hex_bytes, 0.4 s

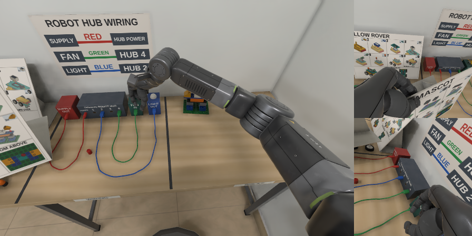R -141 423 447, -10 99 -13, -77 0 63, 9, tips 16 30 123, 15 65 125, 6 43 74, -10 40 65, -22 39 59. L -635 221 245, 65 76 -2, 31 -29 -90, 0, tips 16 -40 124, 21 -52 125, 5 -51 124, -13 -49 121, -28 -50 110. Base. Head -9 45. Camera 573, 1 74 67, 100 -1 0

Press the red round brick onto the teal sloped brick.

C2296996E73DAAFA7BD46800800800800800800800800800800800800800800800800800800800800800FFF800800800800800800800800800800800800800800800800800800800800
